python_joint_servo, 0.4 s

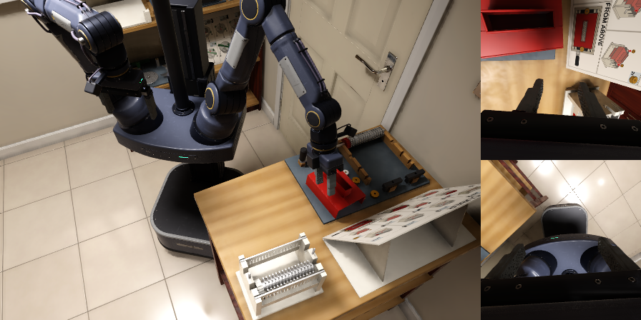R joints -45 18 10 82 -14 96 56, 308 18 368, 0 0 -100, 0 -100 0, 110. L joints 36 -1 -17 109 -6 36 70, 306 548 166, 31 19 -93, 78 51 37, 52. Torso joints 499. Base. Camera 875 444 969, -60 -15 -79, -21 98 -3
right.servo_j([-0.790, 0.319, 0.181, 1.439, -0.252, 1.681, 0.980])
right.gripper.move(0.110)
left.servo_j([0.625, -0.009, -0.298, 1.903, -0.099, 0.621, 1.224])
left.gripper.move(0.052)
torso.move(0.499)
base.move(0.000, 0.000, 0.000)

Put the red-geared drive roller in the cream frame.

left.servo_j([0.767, 0.013, -0.456, 1.865, 0.069, 0.737, 0.846])
